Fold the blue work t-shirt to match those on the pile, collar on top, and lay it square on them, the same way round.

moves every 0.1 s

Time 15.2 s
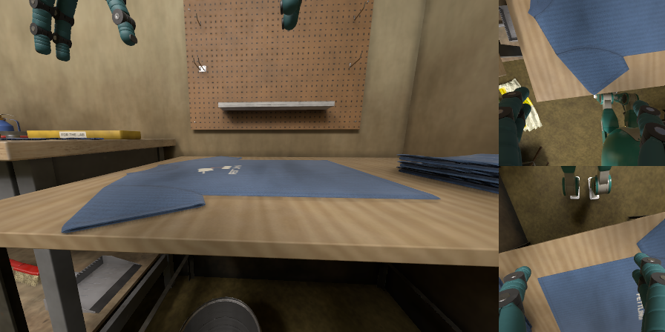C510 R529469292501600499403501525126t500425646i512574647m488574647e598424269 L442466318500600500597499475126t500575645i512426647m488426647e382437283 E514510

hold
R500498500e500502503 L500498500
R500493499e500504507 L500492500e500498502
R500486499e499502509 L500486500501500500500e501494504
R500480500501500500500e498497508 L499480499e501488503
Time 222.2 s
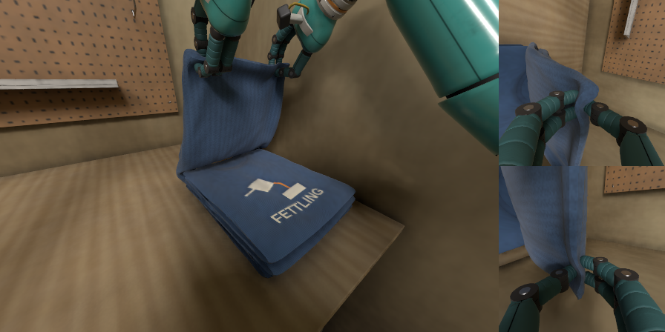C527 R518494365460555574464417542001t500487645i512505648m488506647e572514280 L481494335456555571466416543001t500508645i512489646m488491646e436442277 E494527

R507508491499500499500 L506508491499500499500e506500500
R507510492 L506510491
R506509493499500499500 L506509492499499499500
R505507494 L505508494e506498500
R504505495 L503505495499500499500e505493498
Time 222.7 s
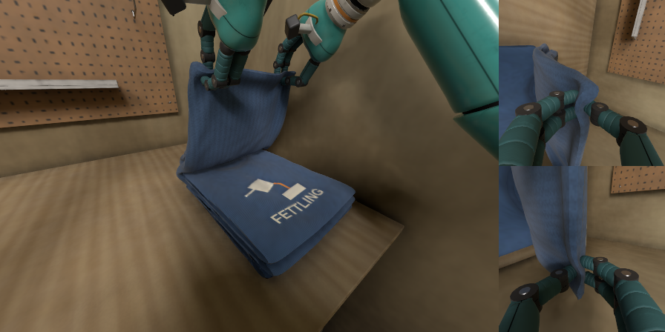C527 R521498361460556573463418544001t500487645i512505648m488506647e575518277 L484498331456556570464418544001t500508645i512489646m488491646e439443277 E494527

R503504497499500499500 L502503496e504493498
L501502498
R500501500
L500500500
hold
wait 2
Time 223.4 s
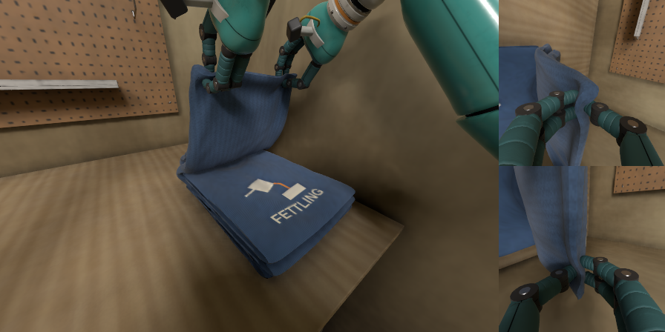C527 R521499360461557572463418544001t500487645i512505648m488506647e575519276 L484499330456557570464418544001t500508645i512489646m488491646e440441277 E494527

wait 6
R500500502 L499500501 B498500500
R499500504 L499500503 B497499500
R499499504 L498499504 B495499500
R499499505 L498499505 B494499500
R498500507 L497500507 B493498500
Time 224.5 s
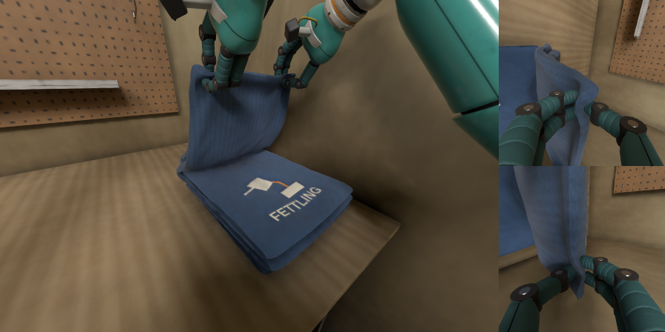C527 R521499362461557572463418544001t500487645i512505648m488506647e574518277 L484499332456557570464418544001t500508645i512489646m488491646e440441277 E494527

R497500508 L497500508 B492498500
R498500510 L497500509 B490498500
R497499511 L496500510 B489497500
R496499511 L495499511 B488497500
R496501512 L496499512 B487497500
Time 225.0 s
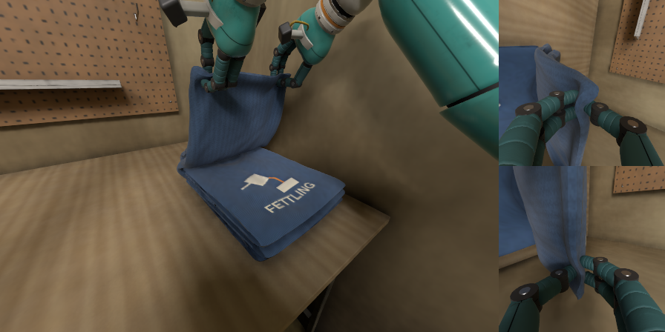C527 R519499368461557572463418544001t500487645i512505648m488506647e572515279 L482499338456557570464418544001t500508645i512489646m488491646e439442277 E494527

R495500513 L496500513 B487497500
R495499514 L495500513 B486497500
R495500515 L495500514 B485497500
R495500515 L494499515 B484496500
R495499515501500500500 L494499515 B484496500
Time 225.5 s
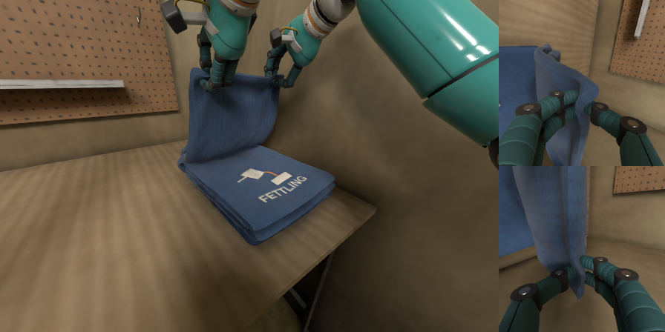C527 R516499376461557572463419544001t500487645i512505648m488506647e569511282 L479499345456557570464418544001t500508645i512489646m488491646e438444278 E494527

R496499515 L495500515 B484496500
R495500516 L495500516 B484496500
R495500516 L495500516 B484496500
R495500516 L495500515 B484496500
R495499516 L495500515 B484496500
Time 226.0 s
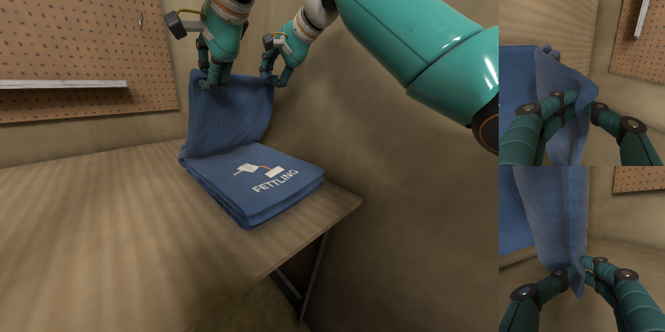C527 R513499384461557572463418544001t500487645i512505648m488506647e565505286 L476499354456557570464418544001t500508645i512489646m488491646e438446278 E494527

R495499515 L495500515 B484497500
R495500514 L495500514 B485497500
R495500514 L495500513 B486497500
R496500514 L496500513 B486497500
R497500513 L496500513 B487497500
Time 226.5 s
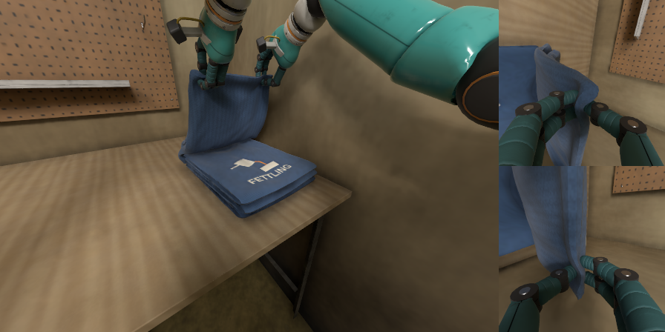C527 R511499392460557572463418544001t500487645i512505648m488506647e560498288 L474499362456557570464418544001t500508645i512489646m488491646e439448279 E494527

R496500511 L496500511 B488497500
R496499510 L496499510 B489497500
R497500510 L497500510 B490497500
R498500508 L498500508 B492498500
R498500507 L498500507 B493499500
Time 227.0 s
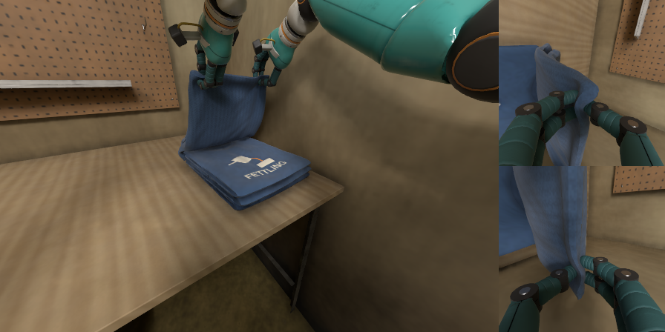C527 R509499397460557572463418544001t500487645i512505648m488506647e557492290 L472499367456557570464418544001t500508645i512489646m488491646e441450279 E494527

R498500506 L497500506 B494499500
R498500505 L497500504 B495499500
R500499503 L499500502 B497499500
R501500502 L500500502
hold
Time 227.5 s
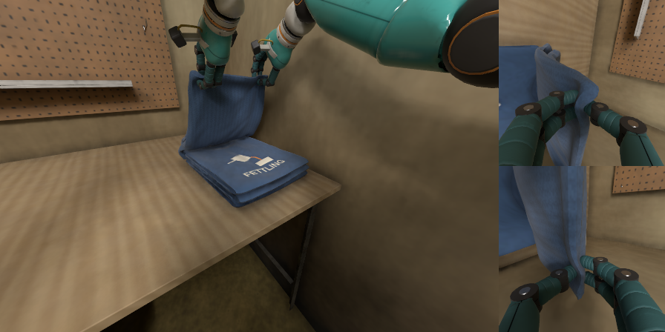C527 R508499400460557572463418544001t500487645i512505648m488506647e555490291 L471499369456556570464418544001t500508645i512489646m488491646e441451280 E494527

R500501501
hold
hold
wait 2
R500500500 L500500500
hold
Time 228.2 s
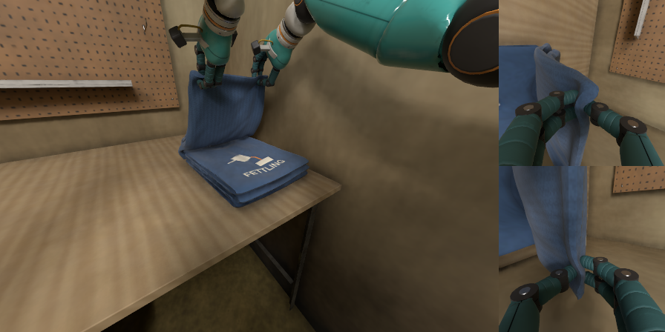C527 R508499400460557572463418544001t500487645i512505648m488506647e555490291 L471499369456556570464418544001t500508645i512489646m488491646e441451279 E494527

hold
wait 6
R502501498 L501501498
R503503496 L503503496
R505505494 L505505493
R506506492 L506506491
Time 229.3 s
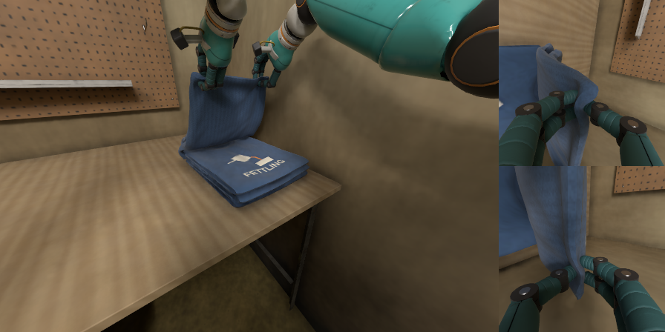C527 R509500398461557572463418544001t500487645i512505648m488506647e557493290 L472500368456556570464418544001t500508645i512489646m488491646e442451280 E494527

R507508490 L507508489
R508510488 L508509488499500499500
R509511488499500500500 L509510488
R509510489 L508510488
R508510489 L508511488
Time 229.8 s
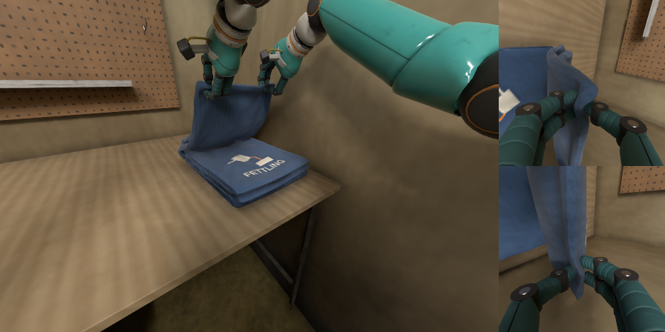C527 R513505392461557572463418545001t500487645i512505648m488506647e562502287 L476505362457557570464418545001t500508645i512489646m488491646e442452280 E494527

R508511489 L508510489500499499500
R508511489499500499500 L509510489499499499500
R508511489 L508511489
R508512490 L508512489
R508512490 L508512490
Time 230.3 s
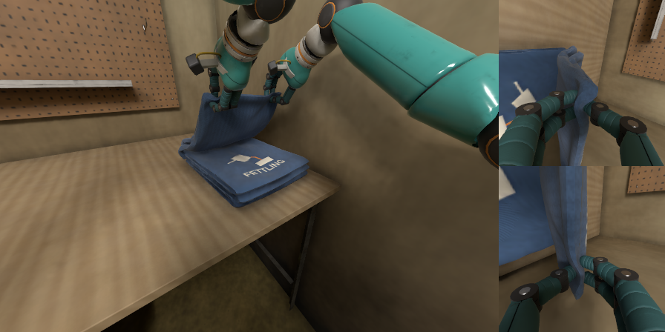C527 R518511386461558571462419545001t500487645i512505648m488506647e567510283 L481511356457559569463419545001t500508645i512489646m488491646e444454280 E494527

R508511490 L508512490499499499500
R508512490499500499500 L507512490
R508513490 L507512490
R507513491 L507512490499500500500
R507514491499500500500 L507513490
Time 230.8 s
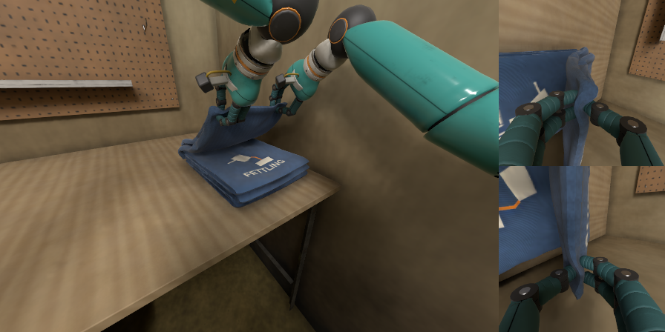C527 R522518380462559571462420546001t500487645i512505648m488506647e572517278 L485518350457560568462420546001t500508645i512489646m488491646e446458281 E494527

R508513491 L507513490
R508513491499499499500 L507514490499499499500
R507514491 L508514491
R507514491499500499500 L508513491
R507514491 L507513491499500500500
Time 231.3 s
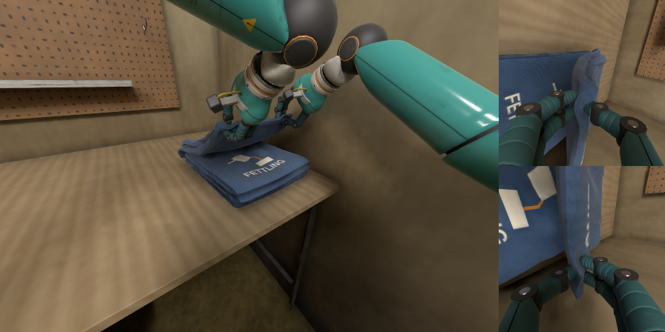C527 R526525375462561570461421547001t500487645i512505648m488506647e575522273 L489526345457561566461421547001t500508645i512489646m488491646e449462281 E494527

R507513491 L506513491
R507513491499500499500 L507513491499499499500
R508514491 L507513491499499499500
R507514492499499499500 L507514491
R507514492 L507515491499500500500
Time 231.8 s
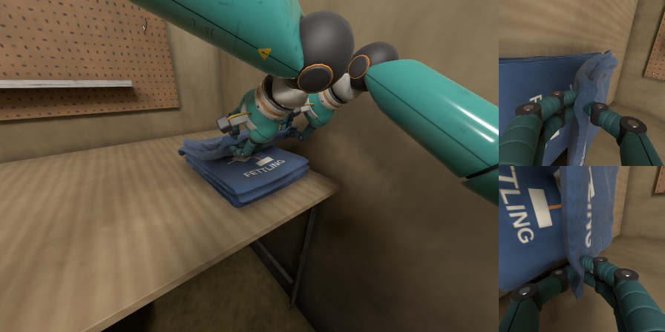C527 R530533370462562569460422548001t500487645i512505648m488506647e579527268 L493533340457563565460422548001t500508645i512489646m488491646e452467281 E494527

R507513492 L506513492499499500500
R506513492499500500500 L505512492499499499500
R505511493 L505511493
R504508496499500499500 L504509495
R503506497 L502506497499500500500
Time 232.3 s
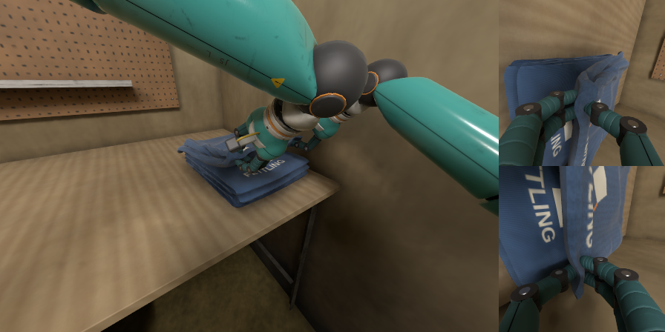C527 R533539367462563568459423549001t500487645i512505648m488506647e582530264 L496539337457564564459423549001t500508645i512489646m488491646e455471280 E494527

L501502498
hold
R500500500
L500500500
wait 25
R501501500 L500501499
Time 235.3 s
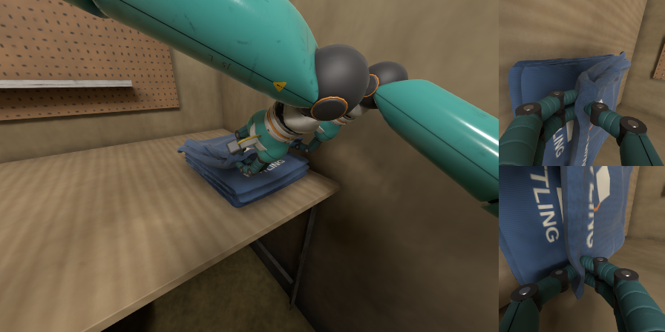C527 R533540366463564567459423550001t500487645i512505647m488506647e582531264 L496540336457564564459423550001t500508645i512489646m488491646e456471280 E494527

R501503499 L501503499
R502505498 L501505498
R502506497 L501506497
R502507497 L502506496
R503507496 L503507495500499500500
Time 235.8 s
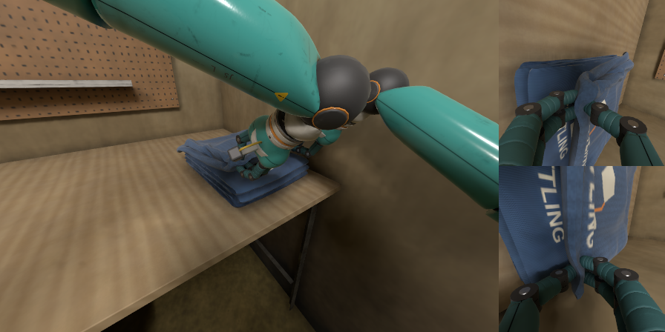C527 R534543365463564567459423550001t500487645i512505647m488506647e582532262 L497543335457564564459423550001t500508645i512489646m488491646e456473280 E494527

R503507495 L503507494
R504506495 L504506494
R504506495 L504505494
R505505494 L504505494
R504504494 L503504494
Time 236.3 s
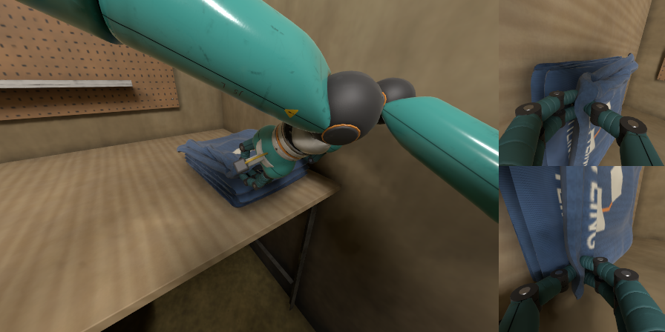C527 R536546362463564568459423549001t500487645i512505648m488506647e584534258 L499546332456564563459423550001t500508645i512489646m488491646e458475280 E494527

R504504494 L503503494
R503503496 L503502495
R503502497 L502502496
L501501498
R501501499
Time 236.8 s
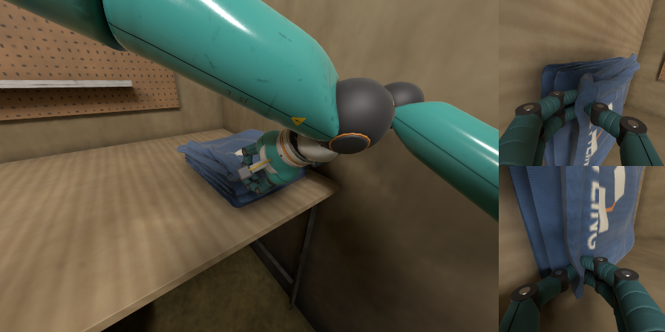C527 R537547360463563568459423549002t500486645i512505648m488506647e585535256 L500547330457564563459423550001t500508645i512489646m488491646e459476279 E494527

hold
hold
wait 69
R500499500t500532480i500472483m500474484 L500499500t500470480i500523488m500524487e501496500
R500498501t500519490i500487492m500488492 L499498500t500484489i500511494m500511493
R500497501t500493499i500514499m500514499 L499497501t500511499i500488500m500488500
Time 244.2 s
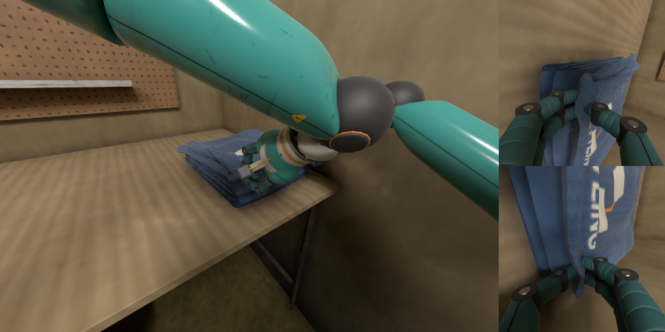C527 R537547360463564567459423550002t500486645i512505648m488506647e585535257 L500547330456564563459423550001t500508645i512489646m488490646e460475279 E494527

R499497501t500476501i500526500m500525500 L499496501t500529501i500474501m500473501
R499495501500500500500t500472501i500529500m500530500 L500496501t500532501i500472501m500471501
R499496501t500480501i500524500m500523500 L500496501i500482500m500481500
R499499501t500486500i500512499m500511499 L499498501t500508500i500490500m500493500
R499500501t500489500m500503500 L499498501i500494500m500497500
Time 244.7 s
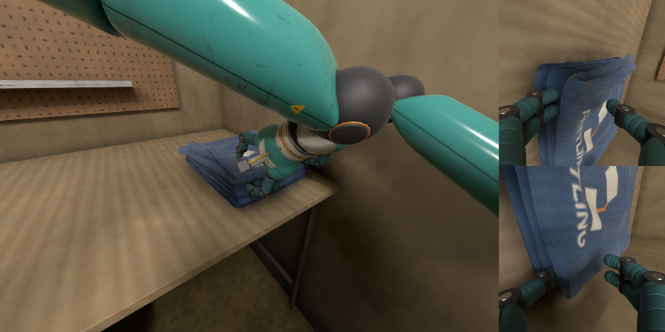C527 R536545361463564568459423550055t500465645i512537647m488538647e585534258 L499545331456564563459423550060t500540645i512463646m488462647e459474280 E494527

R499499501t500490500 L499497501t500499500m500499500
R500499500 L500496501t500499500i500499500m500501500
R502499497 L502497499i500502500m500501500
R504499495t500494501 L504497496
R505499494 L505498494
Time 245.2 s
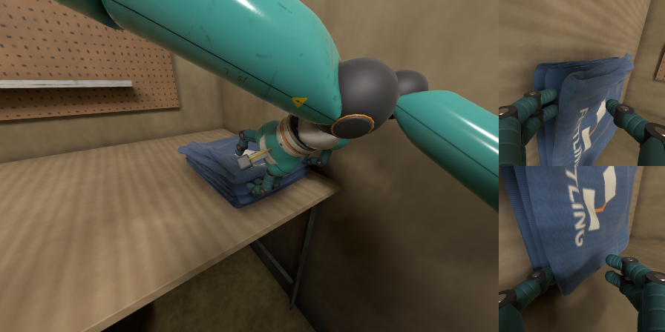C527 R537543360463564567459424550064t500457645i512538647m488538647e586534258 L500543330456564563459423550060t500539645i512461646m488462647e459473280 E494527

R504497494t500500501 L505497494
R504497494t500505500 L505497494
R505498494t500506500 L505498494
R505498495 L505498494
R505498495 L505498494
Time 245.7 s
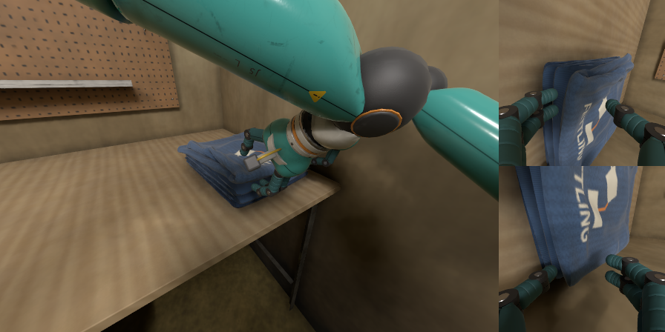C527 R540542357463564567459424550060t500460646i512538647m488538647e588535255 L503542327456564563459423549060t500539645i512462646m488462647e461472279 E494527

R504498494 L504498494
R504497494 L504498494
R505497494 L504497494
R505496494 L505496494
R506494492 L507494492
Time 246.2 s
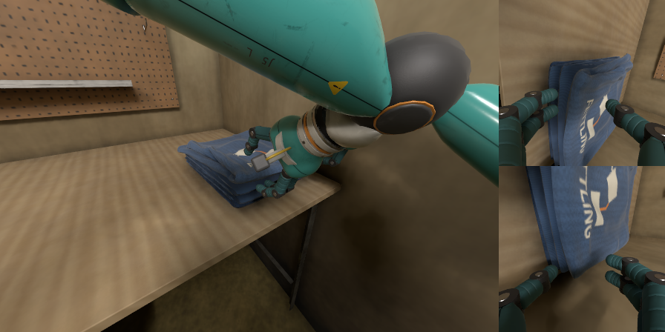C527 R542540354463564567459424550060t500461646i512538647m488538647e591535253 L505540323456564563459423549060t500539645i512462646m488462647e462472279 E494527

R508492490 L509491490
R510489489 L509489489
R509487489e506500497 L509487489
R506485492e503498500 L506485492
R504485495 L504484495500501500500e504483499
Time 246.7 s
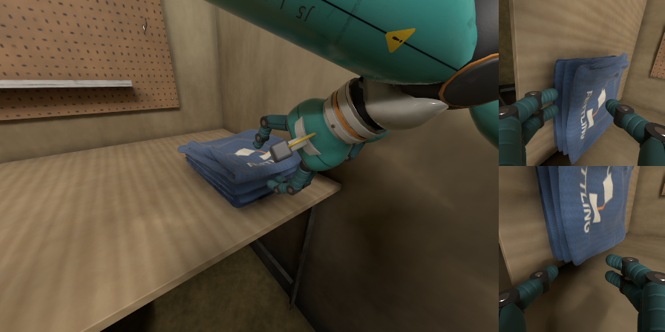C527 R546534348463564567459424550060t500461646i512538647m488538647e594535251 L510534318457564563459424550060t500539645i512462646m488462647e465468279 E494527

R503481497 L503482497e505476498
R502482497 L502483497500500500500e504480498
R502480498 L502480497e503479497
R502480499 L502480497e503476496
R501481499 L501481498e502480497
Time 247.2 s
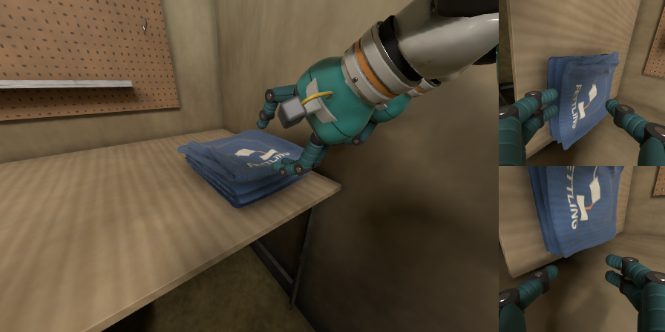C527 R548523347463564568459423550060t500461646i512538646m488538647e596531255 L511523316457564564459423549060t500539645i512462646m488462647e467456277 E494527

R501484499 L500483499
R500486500 L500486500
R500490500 L500490500
R500495500 L500495500
hold
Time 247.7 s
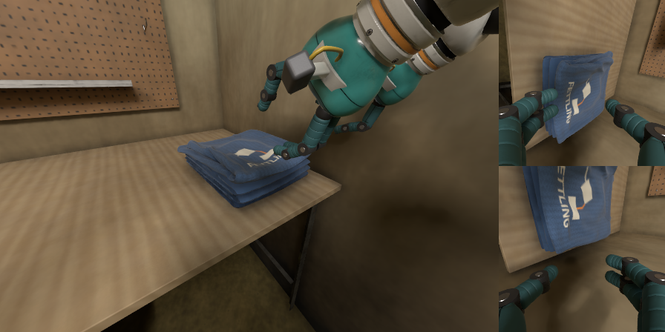C527 R548517347463564567459424550060t500461646i512538646m488538647e597528258 L511517316457564563459423550060t500539645i512462646m488462647e466451277 E494527

hold
hold
L498500503t500492500i500508500m500508500
L494501506t500488500i500512500m500512500
L490501511t500488500i500512500m500512500
L487501514500500501500t500488500i500512500m500512500
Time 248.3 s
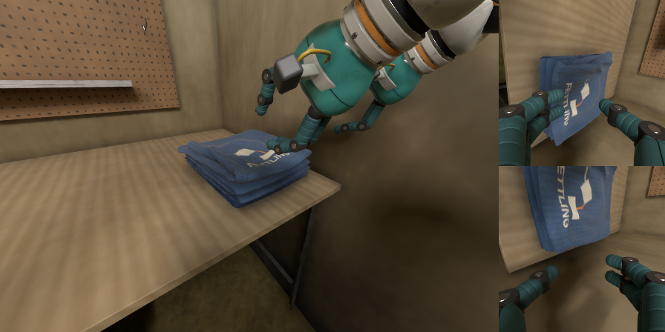C527 R548517347463564567459424550060t500461646i512538646m488538647e597528258 L509517319457564563459423550040t500529646i512472646m488472647e464451277 E494527

L485501518501499501500t500488500i500512500m500513500
L483502519t500488500i500512500m500513500
L482502520t500495500i500505500m500505500
L482502520500500501500t500491497i500507498m500507497
L482502520t500497500i500503500m500504500
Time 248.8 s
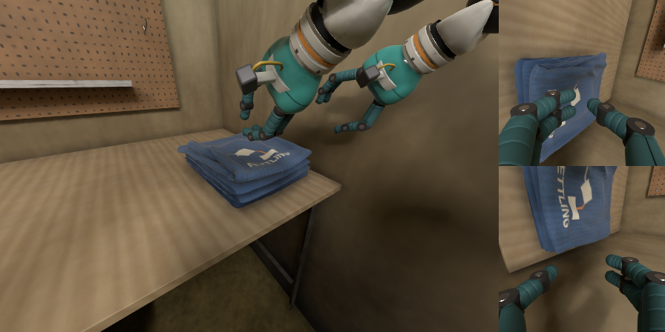C527 R548517347463564567459424550060t500461646i512538646m488538647e597528258 L499518329455563564460422549011t500514645i512485646m488486646e458452279 E494527

L483502520501500501500t500497500i500504500
L483502521t500496499i500503499m500503499
L483503520t500483492i500513495m500513494
L482503520t500497499i500502499m500504499
L483503521501500501500t500494497i500506498m500507498
